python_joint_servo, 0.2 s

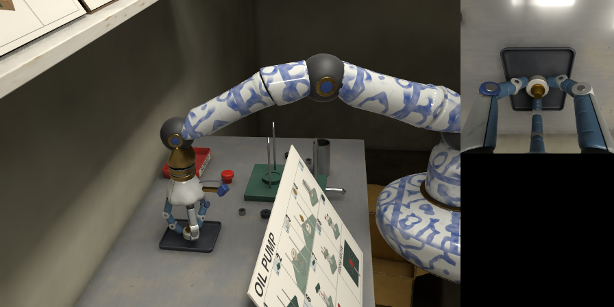R joints -25 61 -4 55 5 64 -50, 629 248 23, 0 1 -100, 32 95 1, 36, tips 0 -26 146, 23 13 146, -23 13 146. Torso joints 506. Base. Camera 116 1060 721, 38 -80 -47, -92 -40 -8
arm.servo_j([-0.440, 1.058, -0.073, 0.956, 0.080, 1.126, -0.875])
arm.gripper.move(0.036)
arm.move_thumb(0.000, -0.026, 0.146)
arm.move_index(0.023, 0.013, 0.146)
arm.move_middle(-0.023, 0.013, 0.146)
torso.move(0.506)
base.move(0.000, 0.000, 0.000)

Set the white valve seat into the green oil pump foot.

arm.servo_j([-0.433, 1.009, -0.073, 0.981, 0.077, 1.150, -0.882])
arm.gripper.move(0.019)
arm.move_thumb(0.000, -0.015, 0.142)
arm.move_index(0.010, 0.005, 0.140)
arm.move_middle(-0.010, 0.006, 0.140)
